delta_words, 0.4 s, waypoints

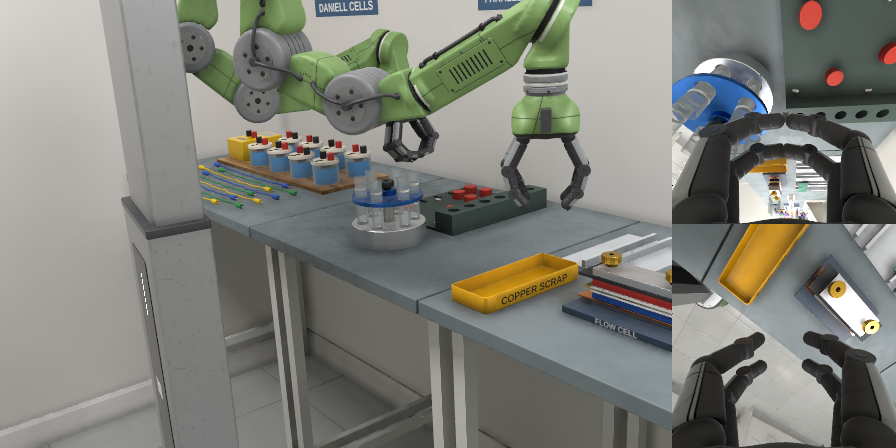R 279 302 1066, 0 100 0, 97 0 -24, 42, tips 19 -28 146, 18 29 146, -18 29 147, -18 -29 147. L 146 358 1626, 17 94 -29, 87 -1 48, 1, tips 18 9 131, 18 -8 131, -18 -6 130, -18 6 130. Base. Camera 508, -2 29 96, 100 8 0

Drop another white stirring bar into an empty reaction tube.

R right 1 ccw 1 open 1t500501500i500500500m500500500r500499500 L up 17 near 55 tipnear 1 ccw 17 close 1t500498497i500506496m500504498r500496498 B500500500
